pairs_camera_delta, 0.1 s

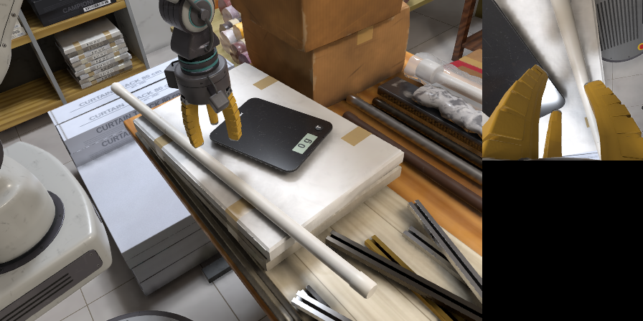R -48 -51 804, 13 72 68, -79 49 -36, 57. Camera 664, -13 -72 -68

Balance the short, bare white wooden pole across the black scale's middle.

position x=-23 y=+13 z=+5 rotation rx=-0.8 ry=-1.9 rz=-1.5 grip=-1
